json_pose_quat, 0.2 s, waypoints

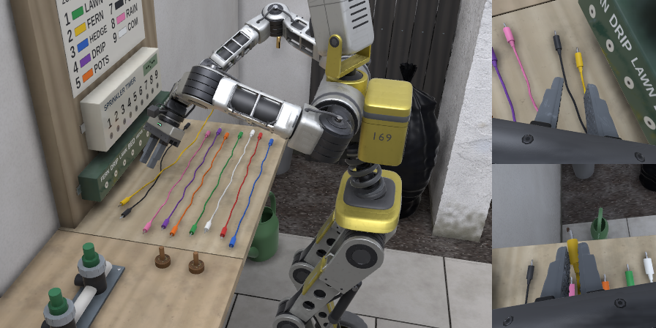R 479 -270 134, 13 -70 -71, -98 -18 0, 12. L 546 136 110, 34 53 -78, 84 -54 0, 26. Base. Camera -68 1314 909, 23 -82 -53, -96 -27 0
{"right": {"position": [0.479, -0.270, 0.134], "rotation": [0.245, 0.708, -0.594, 0.294], "gripper": 0.012}, "left": {"position": [0.546, 0.136, 0.110], "rotation": [0.162, -0.826, -0.454, -0.292], "gripper": 0.026}, "base": [0.000, 0.000, 0.000]}

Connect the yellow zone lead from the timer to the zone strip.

{"right": {"position": [0.443, -0.279, 0.138], "rotation": [0.233, 0.730, -0.565, 0.304], "gripper": 0.000}, "left": {"position": [0.568, 0.144, 0.075], "rotation": [0.193, -0.789, -0.491, -0.314]}}
